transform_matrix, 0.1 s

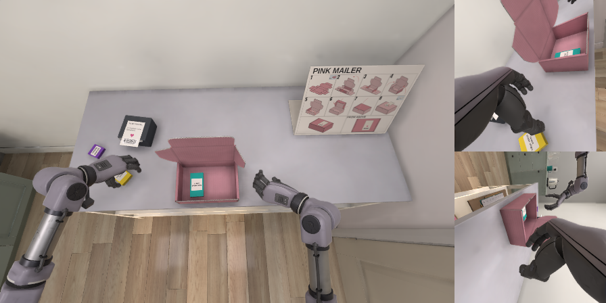R 372 -150 901, 77 7 -64, -5 100 5, 40, tips 15 19 124, 23 74 125, 5 74 125, -13 74 121, -34 75 109. L 404 355 899, 0 -1 -100, -69 72 0, 69, tips 15 -4 124, 24 -88 125, 5 -89 125, -15 -89 122, -36 -85 110. Base. Camera 216 -2 1605, 36 -1 -93, -3 -100 0
right matrix: -0.638 -0.054 0.768 0.372 0.000 0.997 0.071 -0.150 -0.770 0.045 -0.637 0.901; gripper: 0.040; thumb: 0.015 0.019 0.124; index: 0.023 0.074 0.125; middle: 0.005 0.074 0.125; ring: -0.013 0.074 0.121; little: -0.034 0.075 0.109
left matrix: -0.722 -0.692 -0.002 0.404 -0.692 0.722 -0.006 0.355 0.006 -0.003 -1.000 0.899; gripper: 0.069; thumb: 0.015 -0.004 0.124; index: 0.024 -0.088 0.125; middle: 0.005 -0.089 0.125; ring: -0.015 -0.089 0.122; little: -0.036 -0.085 0.110
base: 0.000 0.000 0.000

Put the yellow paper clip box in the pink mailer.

right matrix: -0.637 -0.054 0.769 0.372 -0.002 0.998 0.069 -0.151 -0.771 0.042 -0.636 0.900; gripper: 0.039; ring: -0.013 0.075 0.121; little: -0.034 0.074 0.109
left matrix: -0.639 -0.770 -0.002 0.425 -0.770 0.639 0.003 0.406 -0.001 0.003 -1.000 0.881; gripper: 0.070; little: -0.037 -0.089 0.109
